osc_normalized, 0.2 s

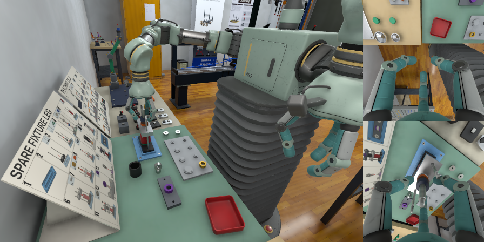R 523 -128 159, 0 0 -100, -100 1 0, 47, tips 0 -32 146, 27 16 147, -27 16 146. L 328 367 302, -1 -1 -100, 49 -87 0, 36, tips 0 26 146, 22 -13 147, -22 -13 147. Base. Camera 630 490 505, -35 -79 -51, -92 38 4

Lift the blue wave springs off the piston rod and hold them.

[0.002, 0.001, -0.041, 0.000, 0.000, 0.000, 0.34, 0.000, 0.000, 0.000, 0.000, 0.000, 0.000, 0.000, 0.000, 0.000, 0.000, 0.000, 0.000, 0.000, 0.000, 0.000, 0.49, 0.000, 0.000, 0.000, 0.000, 0.000, 0.000, 0.000, 0.000, 0.000, 0.000, 0.000, 0.000]
